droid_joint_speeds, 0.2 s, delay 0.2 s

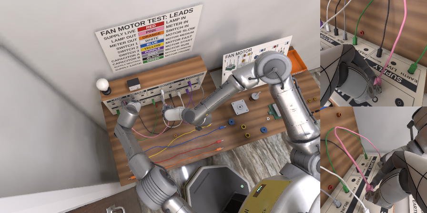R joints 114 45 -118 111 -148 48 -127, 680 -106 198, 63 -39 -67, 53 85 0, 1, tips 17 39 134, 18 62 136, 7 49 67, -11 47 60. L joints 106 20 -147 55 20 24 13, 876 14 170, 86 -3 -51, 41 64 65, 0, tips 17 -39 134, 17 -61 136, 7 -48 68, -11 -47 60. Torso joints 754. Base. Camera 480 173 1187, 22 -25 -94, -77 -64 -1

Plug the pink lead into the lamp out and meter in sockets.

[0.01, 0.00, 0.00, 0.02, 0.00, 0.02, 0.00, 0.99, 0.000, 0.000, 0.000, 0.000, 0.000, 0.000, 0.000, 0.000, 0.000, 0.000, 0.000, 0.000, 0.01, 0.07, 0.11, 0.07, -0.20, -0.04, 0.11, 0.98, -0.005, 0.038, 0.010, -0.003, -0.032, 0.010, 0.000, 0.000, 0.000, 0.000, 0.000, 0.000, -0.002, 0.000, 0.000, 0.00]
